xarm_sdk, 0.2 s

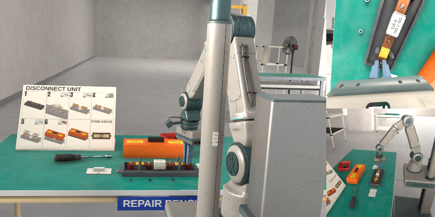R 434 104 899, -1 1 -100, 92 39 -1, 9. Base. Camera -860 358 1339, 98 -12 -18, -11 -99 4
arm.set_servo_cartesian([433.9, 104.4, 899.4, -179.7, -0.6, 112.7])
arm.set_gripper_position(70)
base.move(0.0, 0.0, 0.0)

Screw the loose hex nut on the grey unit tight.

arm.set_servo_cartesian([435.6, 104.5, 898.4, -180.0, 0.0, 82.4])
arm.set_gripper_position(1)
